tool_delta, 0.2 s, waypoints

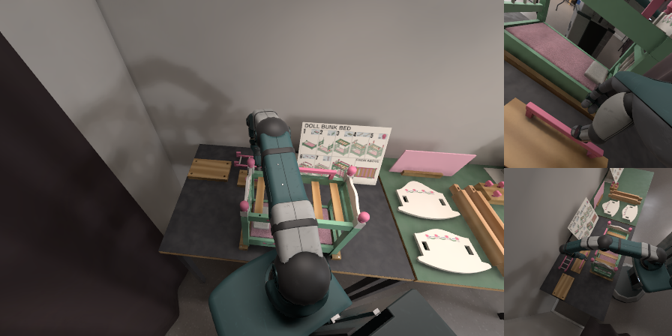R 54 761 616, 18 98 -3, -9 -2 -100, 34, tips 15 22 125, 21 71 125, 4 71 126. Base. Camera 895, 0 77 64, 100 0 0

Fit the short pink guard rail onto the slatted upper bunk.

R501497527502500502501t500499500m500501500 B500500500
